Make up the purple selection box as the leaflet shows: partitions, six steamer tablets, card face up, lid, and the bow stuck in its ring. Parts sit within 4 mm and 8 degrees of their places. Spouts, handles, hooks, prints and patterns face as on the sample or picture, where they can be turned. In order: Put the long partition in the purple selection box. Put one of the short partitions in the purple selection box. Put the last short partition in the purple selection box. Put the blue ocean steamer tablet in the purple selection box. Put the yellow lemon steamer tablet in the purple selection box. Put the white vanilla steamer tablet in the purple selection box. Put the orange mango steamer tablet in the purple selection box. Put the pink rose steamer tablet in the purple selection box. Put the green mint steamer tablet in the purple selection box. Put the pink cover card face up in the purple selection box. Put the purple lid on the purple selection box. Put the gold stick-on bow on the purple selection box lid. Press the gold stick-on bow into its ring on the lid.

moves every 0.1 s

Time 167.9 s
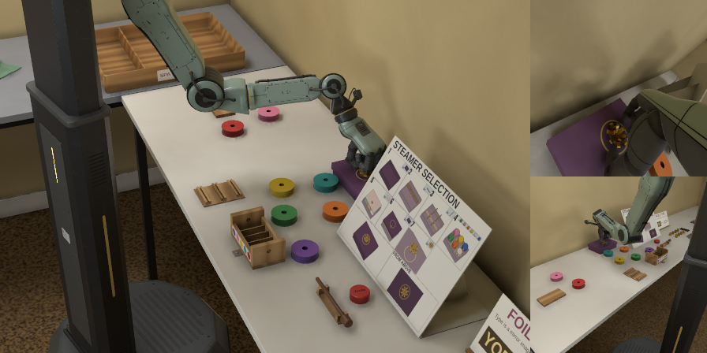C534 R570835757500600499571499430038t519516640i520593642m508553588r487548579e460777770

R498490500i500509509r500500501
R499487500
R499482502i501498500
R493484509i500498498
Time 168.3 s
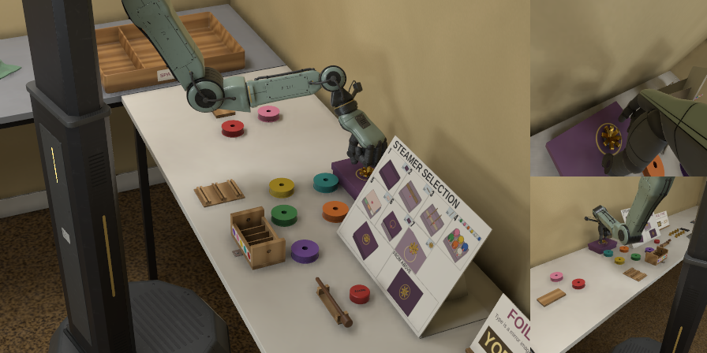C534 R570829757500600500571500430047t520512647i520602651m508553589r487548580e459778770

R487491516i500498498
R485498518
R487504516t499500500
R493508510
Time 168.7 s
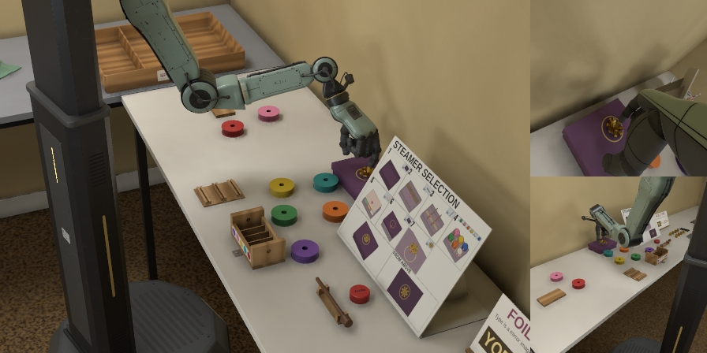C534 R564827764500600499571500430046t520512647i520600649m508553589r487548580e455780772

R497511503
R499511500
R499512500
R499514500
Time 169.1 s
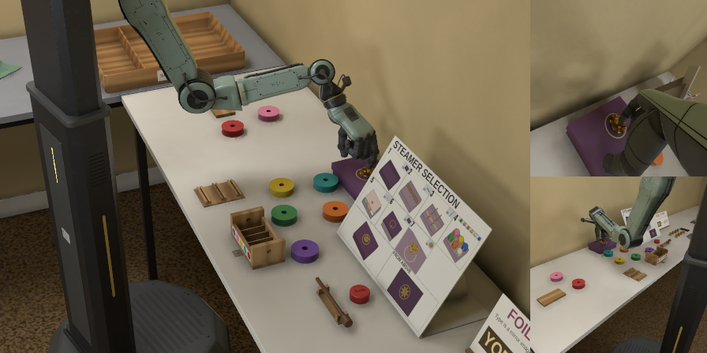C534 R563829765501600499571498430045t519512647i519600648m508553589r487548580e453780773

R499516500i500502500
R499516500
Ri501503501
hold
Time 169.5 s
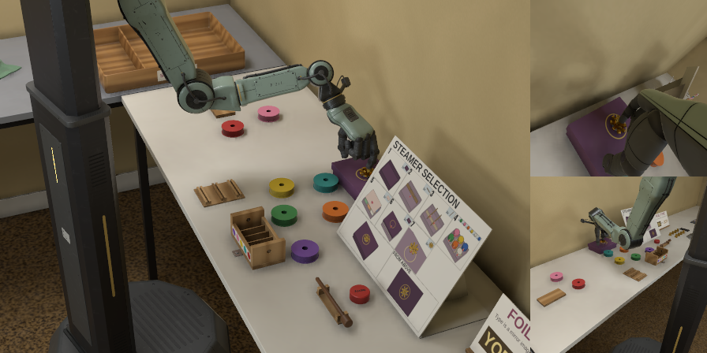C534 R564829765503600497571496430045t519512647i518599647m508553589r487548580e453780773

Ri502503502
hold
R498510500i502504502
R498504500
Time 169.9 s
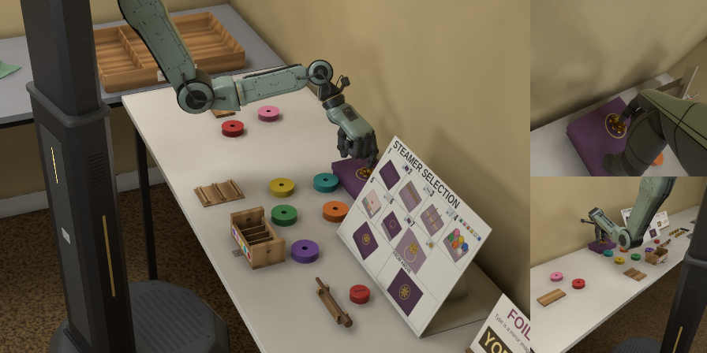C534 R563829765503600497571496430046t519512647i519601649m508553589r487548580e453780773

R500496499
R501485498t500499501i501504502
R499471497502500501500t500494501i500506501
R495464493503500498500t500491501i499506500
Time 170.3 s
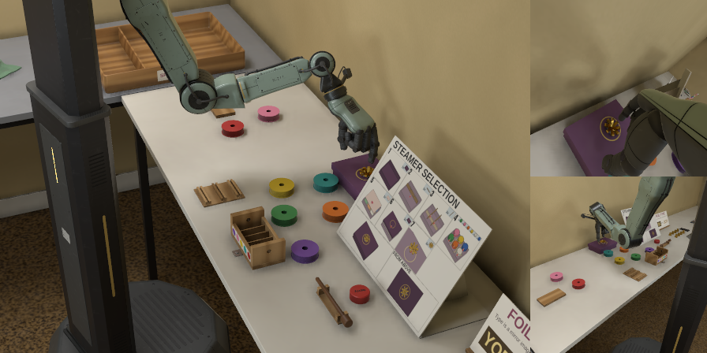C534 R563820764501600500571499430052t519508648i520607650m508553589r487548580e454780772

R488472484507500494500t500489501i499508500
R482483474511500490500t500489501i499509500
R479489468513500488500t501489501i500510500
R479490468513500488500t500490499i500509498
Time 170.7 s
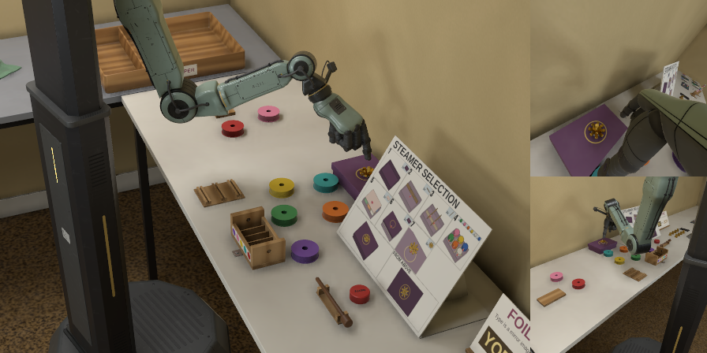C534 R556812754516597516571500430073t519494649i519619650m508553589r487548580e442784767

R479491470512500488500t500491498i500508498
R480492471511501489500
R482493475510501490500
R486495479508500492500
